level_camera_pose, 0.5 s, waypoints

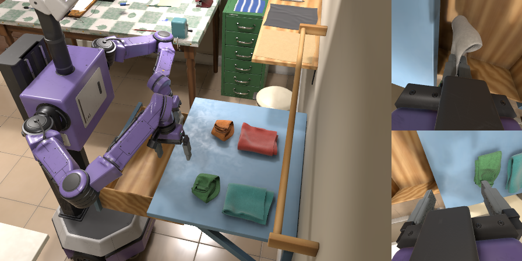R -104 954 871, 14 99 -4, 96 -14 -26, 94. L -122 1089 1193, 24 97 3, -94 23 24, 9. Base. Camera 1865, -2 70 72, 100 3 0
R474739468514599496596486474094 L470772548524597503406523524009 B500500500

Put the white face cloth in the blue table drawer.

L446791554509599512404506526007
